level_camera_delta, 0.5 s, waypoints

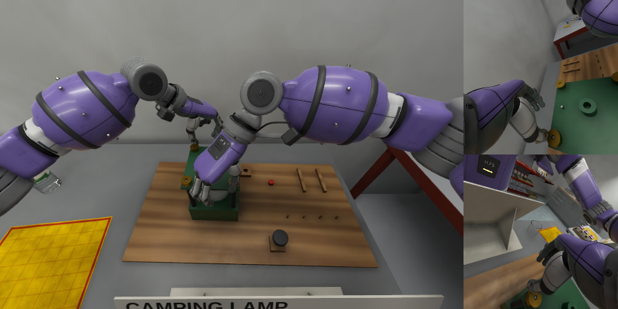R -27 350 213, 0 100 0, -82 -1 -57, 41, tips 21 20 124, 24 75 126, 6 75 125, -10 40 66. L -73 349 390, 0 100 0, -82 0 -57, 43, tips 9 -17 124, 24 -75 125, 7 -76 126, -10 -40 66. Base. Head 0 47. Camera 1288, 0 73 68, 100 0 0

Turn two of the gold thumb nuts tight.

R501500525500500500501t490499500i500501500m500500500r500500499 L500501474500500500499t510499500r500500500
